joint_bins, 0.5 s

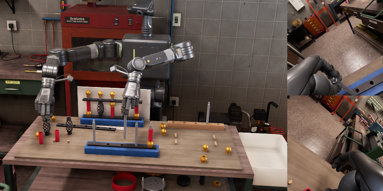R joints 87 54 -84 67 78 -53 15, 636 -416 1035, 5 1 -100, 100 2 5, 48, tips 15 15 125, 23 78 125, 6 78 126, -10 41 66, -21 40 59. L joints 106 1 -109 56 78 -56 67, 658 -52 1091, 8 -10 -99, -100 -2 -8, 2, tips 14 -37 125, 24 -54 126, 6 -54 125, -10 -43 56, -22 -42 51. Torso joints 343. Base. Camera 2189 118 1755, -93 -6 -35, -7 100 3

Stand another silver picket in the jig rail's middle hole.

111 131 131 107 140 146 103 126 128 128 128 128 128 128 128 128 128 128 128 128 128 128 128 116 119 141 110 117 125 120 0 128 128 128 128 128 128 128 128 128 128 128 128 128 128 128 128 128 128 128
